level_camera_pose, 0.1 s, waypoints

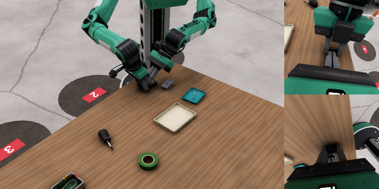R -11 811 1114, 27 94 20, -60 0 80, 34. L 13 792 1126, -56 70 -43, -61 0 79, 2. Camera 1651, -1 61 79, 100 2 0
R497703529527594520440500580034 L503698532444570457439500579002

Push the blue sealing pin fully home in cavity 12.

R497706529526594521440499580024 L503700531443571458440500580004
